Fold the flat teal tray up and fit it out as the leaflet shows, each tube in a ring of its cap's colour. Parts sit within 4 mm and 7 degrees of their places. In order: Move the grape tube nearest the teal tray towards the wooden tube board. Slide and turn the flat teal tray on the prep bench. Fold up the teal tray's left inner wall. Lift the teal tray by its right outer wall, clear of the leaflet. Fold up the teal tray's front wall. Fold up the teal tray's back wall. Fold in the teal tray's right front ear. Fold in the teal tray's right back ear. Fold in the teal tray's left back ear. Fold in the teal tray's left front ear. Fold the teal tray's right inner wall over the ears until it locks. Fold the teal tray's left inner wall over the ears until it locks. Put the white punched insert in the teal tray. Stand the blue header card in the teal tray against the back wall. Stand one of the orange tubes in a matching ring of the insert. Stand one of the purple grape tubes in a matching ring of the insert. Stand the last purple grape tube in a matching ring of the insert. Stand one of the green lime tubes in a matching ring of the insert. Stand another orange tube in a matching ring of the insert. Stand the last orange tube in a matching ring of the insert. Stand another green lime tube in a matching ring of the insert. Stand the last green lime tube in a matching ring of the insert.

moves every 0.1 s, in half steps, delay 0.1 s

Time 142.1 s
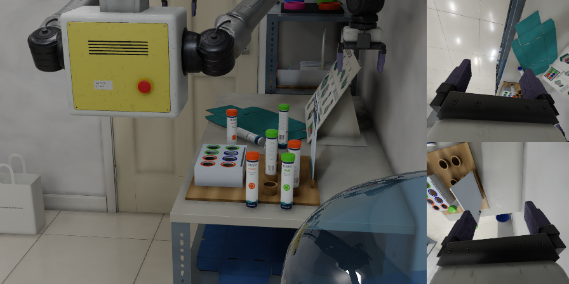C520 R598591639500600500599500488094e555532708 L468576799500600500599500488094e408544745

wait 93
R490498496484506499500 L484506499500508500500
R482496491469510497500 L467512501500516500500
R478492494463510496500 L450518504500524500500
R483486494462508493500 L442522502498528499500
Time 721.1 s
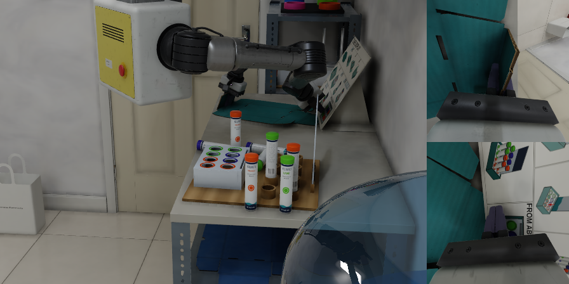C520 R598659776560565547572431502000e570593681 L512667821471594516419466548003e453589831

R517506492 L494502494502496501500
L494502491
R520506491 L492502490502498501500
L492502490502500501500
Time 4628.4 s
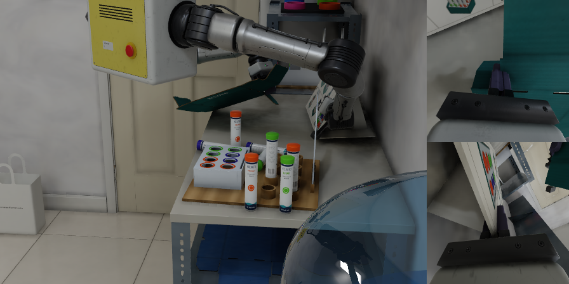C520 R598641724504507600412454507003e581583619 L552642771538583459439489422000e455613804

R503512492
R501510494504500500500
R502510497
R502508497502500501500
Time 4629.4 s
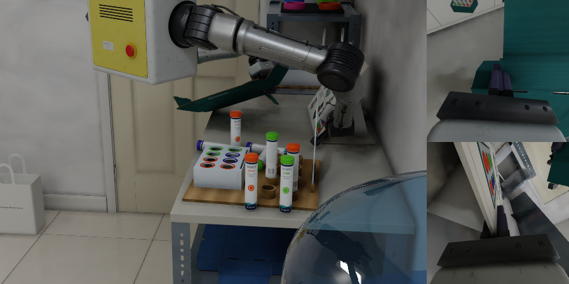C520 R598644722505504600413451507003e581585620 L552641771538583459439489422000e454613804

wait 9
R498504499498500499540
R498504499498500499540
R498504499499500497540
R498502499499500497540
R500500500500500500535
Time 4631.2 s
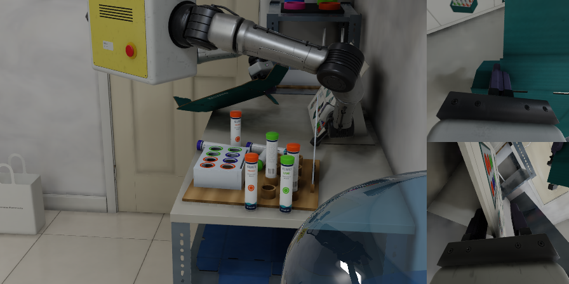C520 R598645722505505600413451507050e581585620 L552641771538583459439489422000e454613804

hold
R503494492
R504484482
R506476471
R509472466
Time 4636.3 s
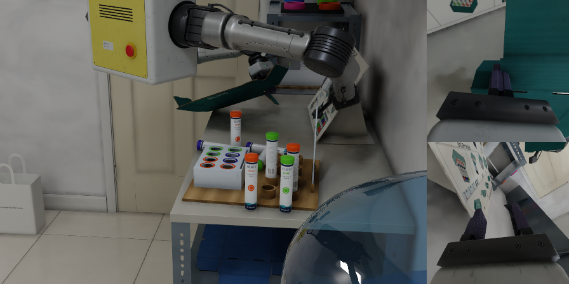C520 R595616704505505600413451507050e568569594 L552641771538583459439489422000e454613804

hold
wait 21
R500502500 Le501492503
Re504492505 L500502500e499488502
Re506486509 Le499486497
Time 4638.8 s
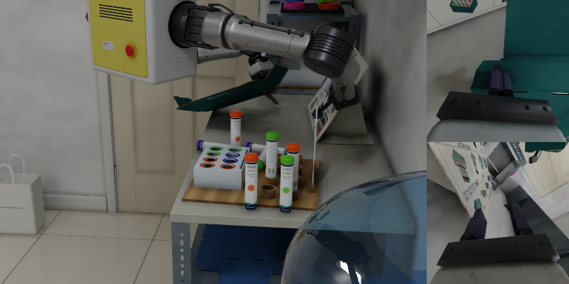C520 R595616704505505600413451507050e568569594 L552642771538583459439489422000e454612804

Re507482511 Le497486493
Re510480514 Le498484492
Re511476516 Le498482492
Re513474517 Le498478492
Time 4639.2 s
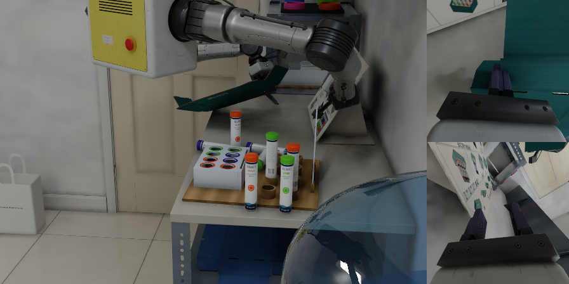C520 R595616704505505600413451507050e570564597 L552642771538583459439489422000e454608802

Re512474519 Le497476489
R500502500e512474519 Le498474487
Re512474522 Le498472487
Re512474522 Le498472487
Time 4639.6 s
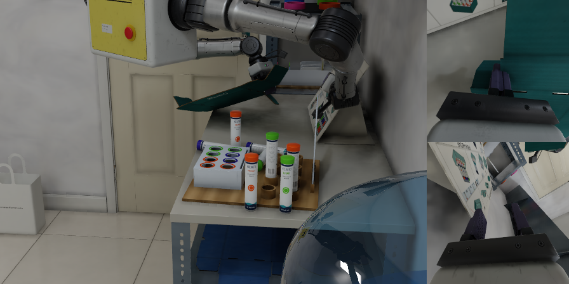C520 R595616704505504600413451507050e573558601 L552642771538583459439489422000e453603800

Re512474522 Le500474488
Re511476521 Le500474488
Re509480520 Le500476488
R500500500e507482516 Le502478489
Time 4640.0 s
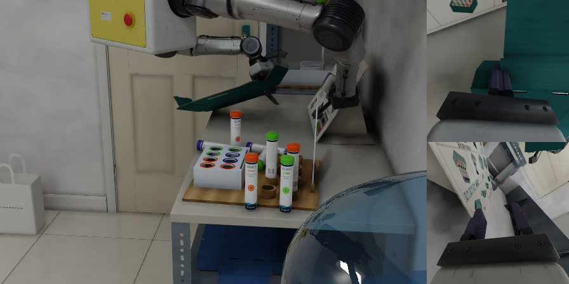C520 R595616704505504600413451507050e575553606 L552642771538583459439489422000e453597797

Re506484513 L498500499e501480491
R500498500e504488512 Le501484494
Re504492509 L500498500
hold
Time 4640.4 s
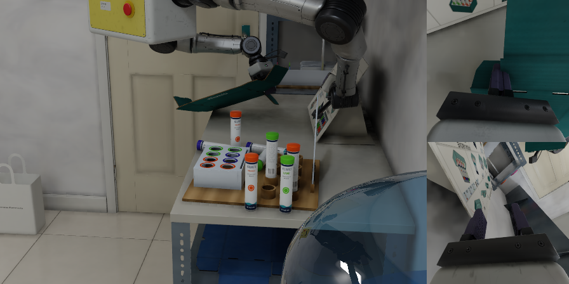C520 R595616704505505600413451507050e576551608 L552642771538583459439489422000e454594796

hold
hold
hold
hold
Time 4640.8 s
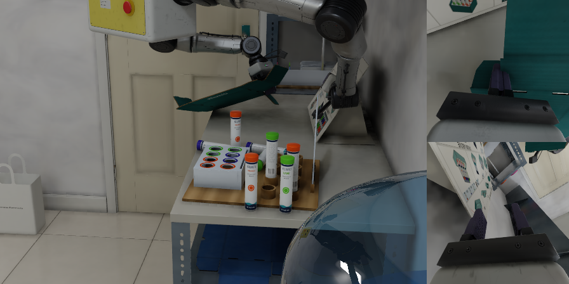C520 R595616704505505600413451507050e576551608 L552642771538583459439489422000e454593796

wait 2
R478494505496500507500 L495494520500498504500
R453490511493498515500 L488490538502494508500
R428486517492496524500 L485486552504490509500
R409484521491496530500 L483484553505488510500
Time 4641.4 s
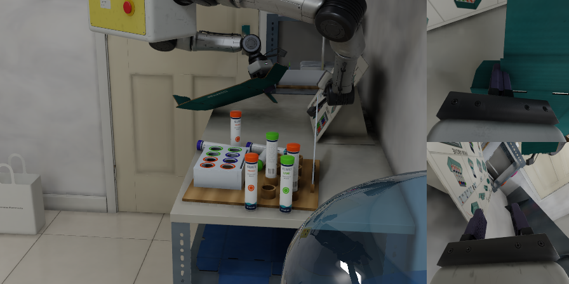C520 R589614706504508600417445508050e575549606 L550640776536584461442487420000e452591798

R401486531487496532500 L484484556504488512500
R401492538486496534503 L485484554504488512500
R405498547488494535500e513514529 L484484556504488512500
R407504555488494535504e519522545 L484484556504490512500
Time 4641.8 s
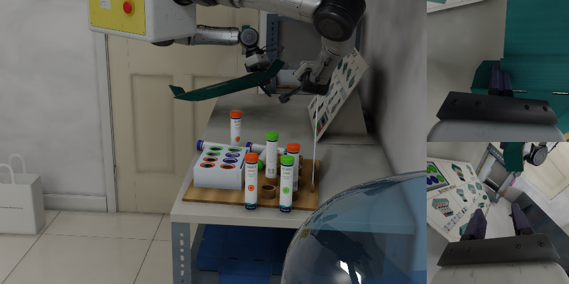C520 R568612713498517598433427512050e576550607 L547637788533589467451486414000e451587803

R409508559488494535500e520532555 L487486548504490509500
R408508558488496535500e520536559 L490488539503492507500
R408508558486496534500e520536571 L492496521501496506500
R409508559486494534504e520532581
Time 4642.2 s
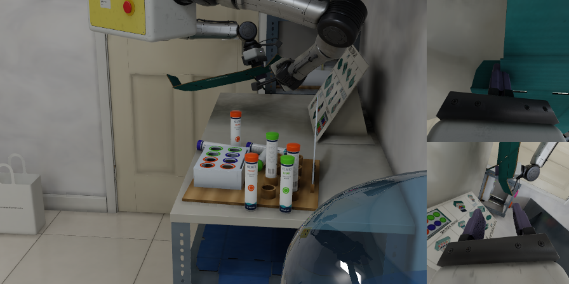C520 R548613726489524596453413517054e580558621 L544634798529591471457485411000e450584805

R410506557488494535500e519530592
R410506557488496535500
R411506556486496534500
R418506553487496532500
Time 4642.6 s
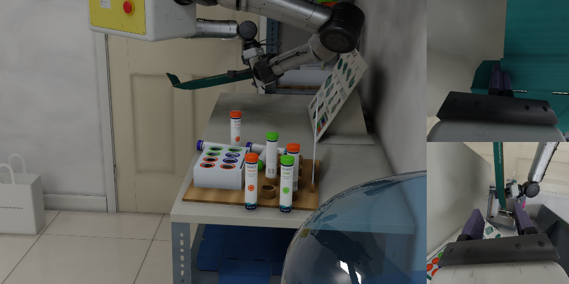C520 R528615738479529593476406524058e583565641 L544634798528591471457485411000e450584805

R437504541490496524500
R457504528492498516503e497512554
R478502512e498504529
Re499502509
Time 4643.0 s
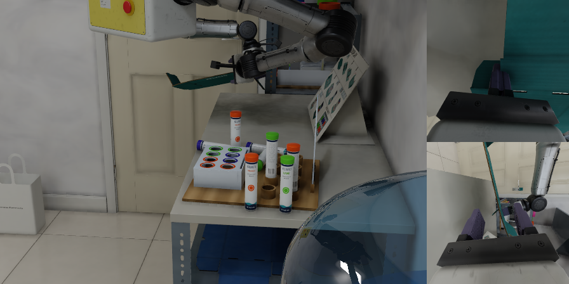C520 R516616746472531591491405530058e583568653 L544634798528591471457485411000e450584805

L500500500
hold
hold
hold
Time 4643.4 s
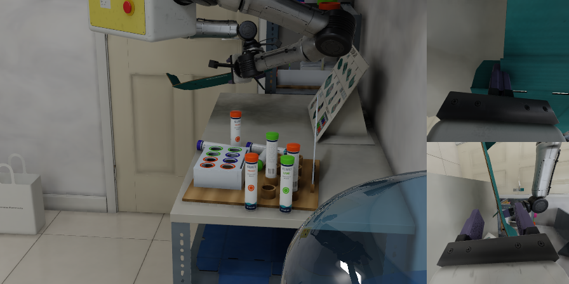C520 R515616746472531591491405530061e583568653 L544634798528591471457485411000e450584805

hold
hold
hold
hold
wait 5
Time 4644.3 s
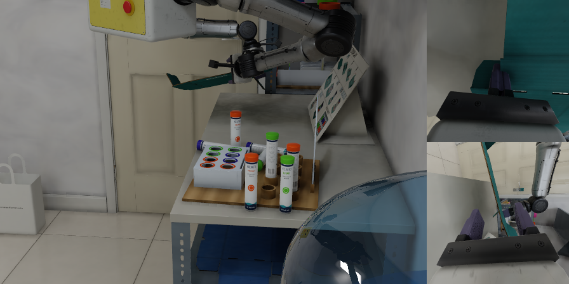C520 R516616746472531591491405530061e583568653 L544634798528591471457485411000e450584805

hold
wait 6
R499500502 L497500501500498500500
R495504511501502494500 L488500509500490500500
R489508521503502488500 L475500517500482500500
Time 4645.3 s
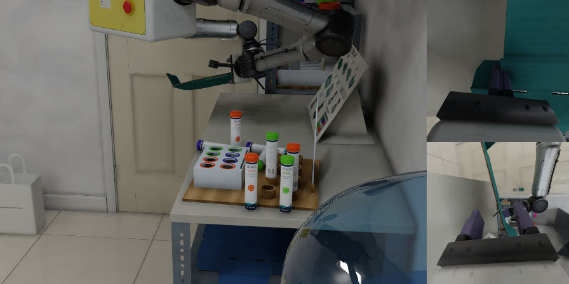C520 R515616747472531591491405530061e583569654 L544634798529591471459485410000e449584806

R485510528505502484500 L466500524500478500500
R488512528505504484500 L464500525500478500500
R490512524502504489500 L466500521500478500500
R491508523500502496500 L472500518499482502500
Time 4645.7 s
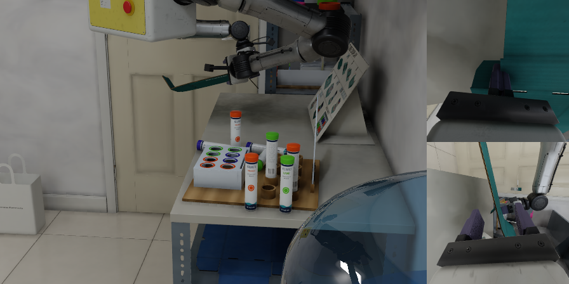C520 R513618752478531592481406527061e581571663 L537634803534591477474485405000e439586809

R494508522e495500530 L484500511499490502500
R495508523e495502527 L496498502500496500500
R495506523
R494508522 L500500500
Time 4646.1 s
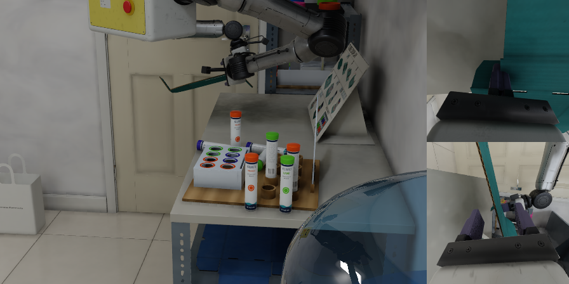C520 R511620757478531592480406527061e580572669 L534634805535591479481485403000e437586810

R494508522
R495508523
R496506521
R496506518
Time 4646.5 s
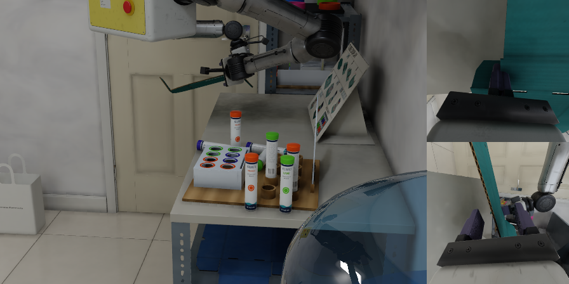C520 R510622762478531592480406527061e578574673 L534634805535591479480485403000e437586810

R498504511
hold
R500500500
hold
hold
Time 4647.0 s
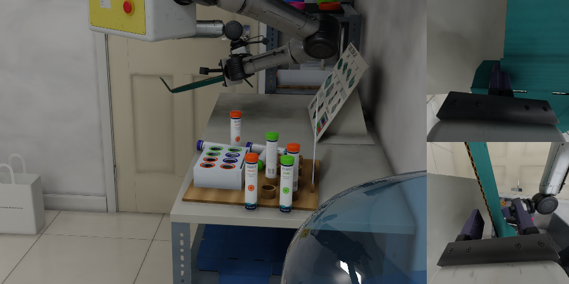C520 R510622764478532592480406528061e577574674 L534634805535591479480485403000e437586810

hold
hold
hold
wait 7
R500502504
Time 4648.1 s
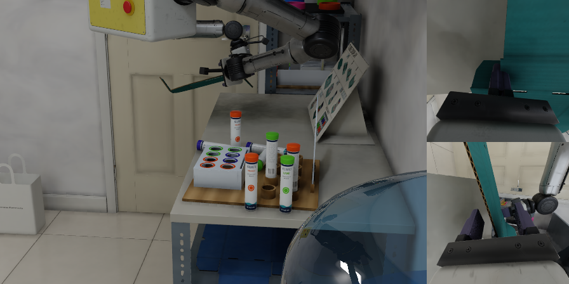C520 R510622764478532592480406527061e577574674 L534634805535591479480485403000e437586810

R497504508501500498460
R499504506500500500460
R499502502500500500460
hold
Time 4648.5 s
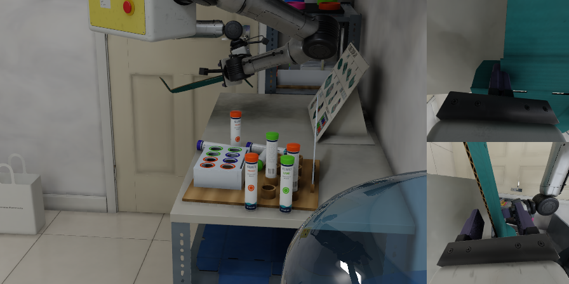C520 R509623765479531592480406527061e577575675 L534634805535591479480485403000e437586810

R500500500
hold
hold
hold
R500500500500500500460
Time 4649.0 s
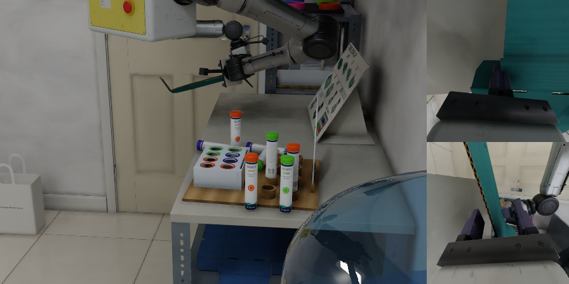C520 R509623765479531592480406527050e577575675 L534634805535591479480485403000e437586810

R500500500500500500460
R500500500500500500463
hold
hold
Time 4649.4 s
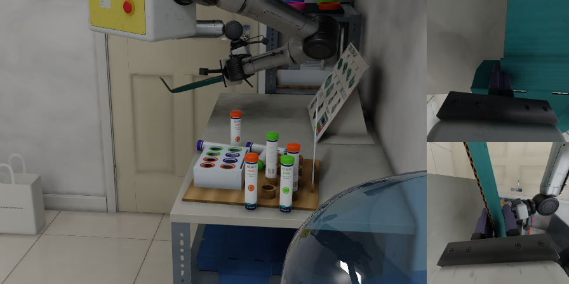C520 R509623765479531592480406527014e577575675 L534634805535591479480485403000e437586810

hold
hold
hold
hold
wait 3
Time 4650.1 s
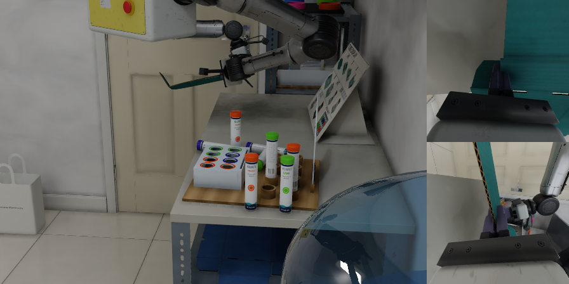C520 R509623765479532592480406527002e577575675 L534634805535591479480485403000e437586810

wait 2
L501500503500500500510
L501502503500500500508
L500502504
L501500506502500501510
L501500506
